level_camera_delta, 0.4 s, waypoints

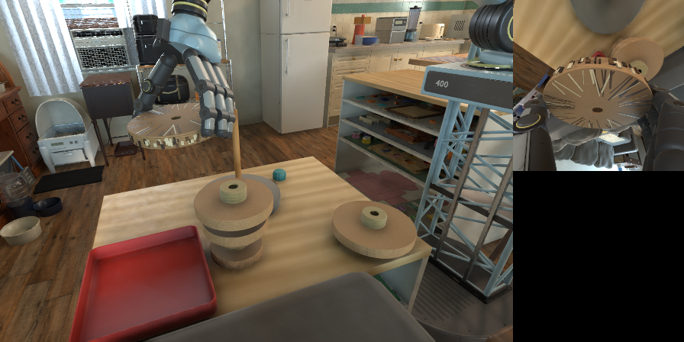R -147 156 509, -17 93 -34, 89 0 -45, 152, tips 0 -98 173, 30 85 178, 0 93 177, -30 86 178. Base. Camera 431, -1 46 89, 100 3 0

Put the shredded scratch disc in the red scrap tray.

R450541419503490500500t500512506i500493502m500494502r500490503 B500500500
